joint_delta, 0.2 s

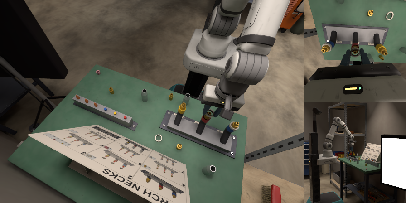R joints -7 18 121 0 41 0, 485 54 151, -1 0 -100, 12 -99 0, 30. Torso joints 515. Base. Camera 795 -57 609, -50 -19 -84, -38 93 1

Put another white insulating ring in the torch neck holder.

R500515507500477500470
